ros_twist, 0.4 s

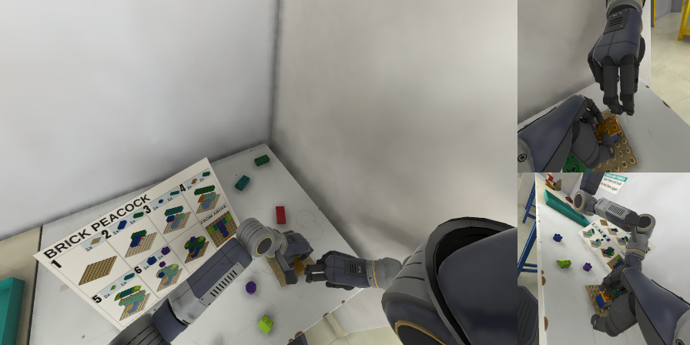R 198 -220 76, 17 30 -94, 46 82 34, 45, tips 15 17 124, 24 77 126, 7 77 126, -10 40 66, -21 39 59. L 264 -181 46, -21 -1 -98, -25 97 4, 10, tips 18 -29 106, 18 -64 106, 6 -44 70, -10 -40 62, -21 -39 56. Base. Head -15 50. Camera 104 -21 711, 62 -17 -77, -27 -96 0

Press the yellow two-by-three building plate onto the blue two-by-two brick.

right_twist: {linear: {x: 0.000, y: 0.000, z: 0.000}, angular: {x: 0.00, y: 0.00, z: 0.00}}
right_gripper: {position: 0.045}
right_thumb: {thumb_x: 0.000, thumb_y: 0.000, thumb_z: 0.000}
right_index: {index_x: 0.000, index_y: 0.000, index_z: 0.000}
right_middle: {middle_x: 0.000, middle_y: 0.000, middle_z: 0.000}
right_ring: {ring_x: 0.000, ring_y: 0.000, ring_z: 0.000}
right_little: {little_x: 0.000, little_y: 0.000, little_z: 0.000}
left_twist: {linear: {x: 0.001, y: 0.000, z: 0.009}, angular: {x: 0.00, y: 0.00, z: 0.00}}
left_gripper: {position: 0.000}
left_thumb: {thumb_x: 0.001, thumb_y: -0.004, thumb_z: -0.002}
left_index: {index_x: 0.001, index_y: 0.003, index_z: -0.002}
left_middle: {middle_x: 0.000, middle_y: 0.000, middle_z: -0.007}
left_ring: {ring_x: 0.000, ring_y: -0.001, ring_z: -0.005}
left_little: {little_x: -0.001, little_y: -0.003, little_z: -0.006}
cmd_vel: {linear: {x: 0.000, y: 0.000}, angular: {z: 0.000}}
head: {pan: 0.00, tilt: 0.00}
